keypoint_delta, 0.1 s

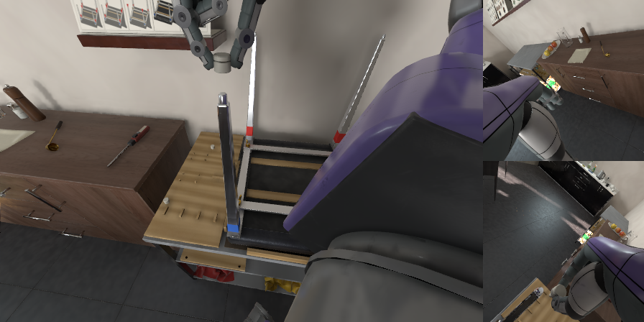R -22 41 202, 0 100 0, -99 0 -11, 6, tips 15 31 124, 16 60 125, 7 45 63, -10 42 56. L -520 -58 -176, 0 100 0, 77 0 -64, 96, tips 15 12 123, 21 -106 124, 4 -106 125, -13 -107 122. Base. Head -50 45. Camera 534, 0 71 71, 100 0 0

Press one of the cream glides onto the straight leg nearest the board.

R499506489494500499506500500t501512497i502489496m500499500r500499500 L500500500 B500500500
